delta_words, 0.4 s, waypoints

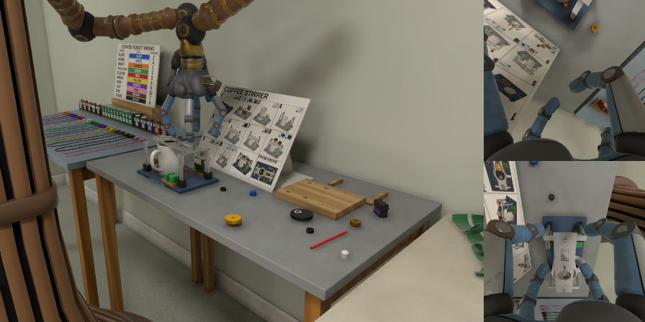R -140 277 1131, 0 100 1, -100 -1 2, 101, tips 0 -60 178, 60 0 179, 0 60 179, -60 0 179. L -186 227 1436, 0 100 0, -84 0 -54, 30, tips 0 25 163, 146 0 158, 0 -25 163, -143 0 160. Base. Camera 452, 0 31 95, 100 -1 0

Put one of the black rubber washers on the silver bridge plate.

R right 104 down 7 near 111 tipaway 0 close 1t500500500i500501500m500500500r500500500 L right 51 down 41 near 130 cw 8 open 1t500500500i500500500m500500500r496500496 B500500500
